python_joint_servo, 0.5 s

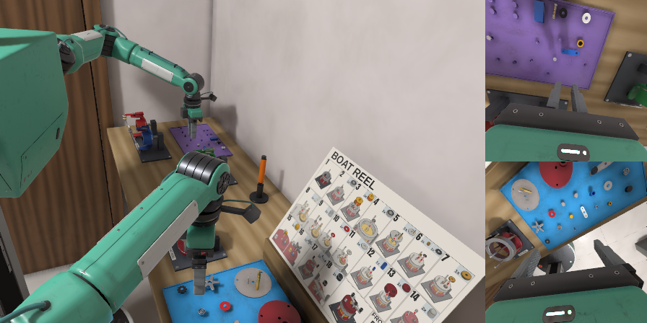R joints 69 54 -69 115 -99 98 -121, 518 -256 998, 0 0 -100, 0 -100 0, 110. L joints 47 86 -66 105 82 -73 41, 451 547 888, -1 0 -100, 36 -93 0, 21. Torso joints 679. Base. Camera 530 -764 1536, 9 86 -50, 100 -6 8
right.servo_j([1.209, 0.935, -1.210, 2.015, -1.736, 1.718, -2.112])
right.gripper.move(0.110)
left.servo_j([0.818, 1.492, -1.150, 1.828, 1.435, -1.270, 0.712])
left.gripper.move(0.021)
torso.move(0.679)
base.move(0.000, 0.000, 0.000)

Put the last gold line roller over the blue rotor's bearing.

right.servo_j([1.208, 0.937, -1.210, 2.019, -1.737, 1.717, -2.110])
left.servo_j([0.893, 1.260, -1.194, 1.518, 1.380, -1.287, 0.614])
torso.move(0.680)
